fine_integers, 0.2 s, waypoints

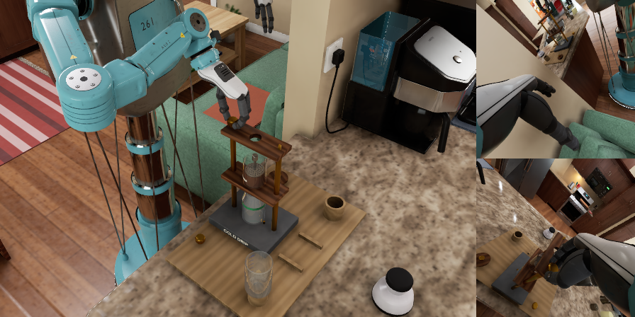R 406 -165 330, 0 0 -100, 97 -25 0, 18, tips 16 31 124, 21 64 125, 4 64 125. L 200 510 244, 0 0 -100, -64 77 0, 96, tips 15 12 123, 21 -106 124, 4 -106 125. Base. Camera 772 -912 938, -32 68 -66, 91 42 -1
40579,-16521,32956,24836,19165,31,1779,1555,3129,12377,2103,6388,12506,350,6429,12523,20030,50972,24372,10726,-29509,-33,9600,1523,1199,12310,2116,-10566,12424,411,-10620,12530,0,0,0

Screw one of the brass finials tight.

40581,-16520,32956,24283,19861,34,246,1605,3329,12327,2104,6188,12457,350,6329,12473,20011,50968,24372,10729,-29513,-31,9600,1523,1199,12310,2116,-10566,12424,411,-10620,12530,3,-9,1
